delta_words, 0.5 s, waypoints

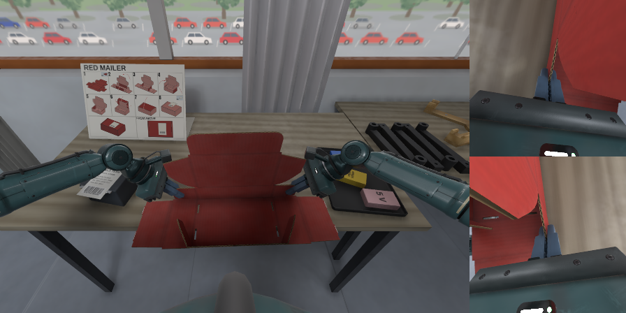R 167 491 407, -64 76 10, -8 -19 98, 2. L -165 491 395, 55 82 15, -1 19 -98, 2. Base. Head 0 41. Camera 534, 0 66 75, 100 0 0

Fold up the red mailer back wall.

R up 2 away 13 tipnear 28 cw 10 tipright 2 close 2 L left 3 down 1 away 15 tipnear 29 ccw 6 close 2 B500500500 E499500
